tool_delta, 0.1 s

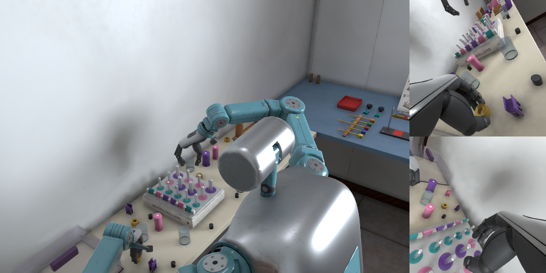R -75 793 1167, 0 100 0, -98 0 18, 37, tips 15 21 124, 24 74 125, 6 73 125. L -246 951 861, -1 100 0, 0 0 -100, 19, tips 16 -29 124, 24 -63 125, 6 -63 124. Base. Camera 1784, -1 50 86, 100 2 0

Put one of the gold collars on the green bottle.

R525528521500500500502t500498500i500501500m500501500 L507505456500500500485t502479493i498512496m500511496 B500500500
